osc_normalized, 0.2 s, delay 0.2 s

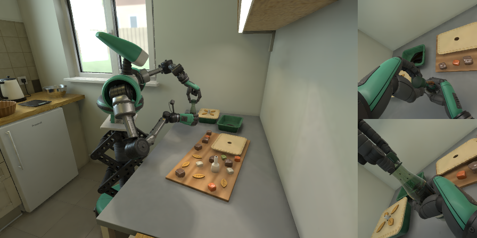R 490 -16 110, 69 70 -18, 72 -70 1, 0, tips 15 42 121, 19 52 122, 4 48 122, -12 48 120, -28 63 109. L 462 -47 222, -1 0 -100, -100 6 1, 22, tips 14 -28 124, 24 -64 125, 6 -64 125, -10 -42 56, -22 -42 51. Base. Camera 255 -1169 540, 9 93 -36, 100 -10 0

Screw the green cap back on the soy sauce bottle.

[0.000, 0.000, 0.000, 0.000, 0.000, 0.000, 1.00, 0.000, 0.000, 0.000, 0.000, 0.000, 0.000, 0.000, 0.000, 0.000, 0.000, 0.000, 0.000, 0.000, 0.000, 0.000, 0.005, 0.008, 0.001, -0.005, -0.007, -0.627, 0.86, 0.000, 0.000, 0.000, 0.000, 0.000, 0.000, 0.000, 0.000, 0.000, 0.000, 0.000, 0.000, 0.000, 0.000, 0.000, 0.000, 0.000, 0.000]
